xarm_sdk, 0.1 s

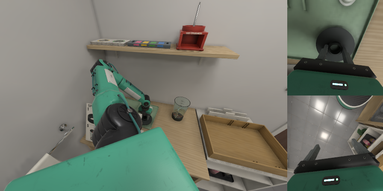R 442 -371 218, 0 0 -100, 0 100 0, 110. L 299 594 37, -2 0 -100, 70 -71 -2, 48. Base. Head 68 39. Camera 84 80 748, 28 72 -63, 93 -37 0
right.set_servo_cartesian([441.8, -371.5, 218.3, 180.0, -0.1, -180.0])
right.set_gripper_position(850)
left.set_servo_cartesian([298.8, 593.9, 36.9, -179.1, 1.0, 44.4])
left.set_gripper_position(371)
base.move(0.0, 0.0, 0.0)
head.move(68.4, 38.9)

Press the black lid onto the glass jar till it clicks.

right.set_servo_cartesian([441.8, -371.3, 218.4, 179.9, -0.2, -180.0])
left.set_servo_cartesian([299.0, 593.7, 51.9, -179.1, 1.0, 44.4])
left.set_gripper_position(294)
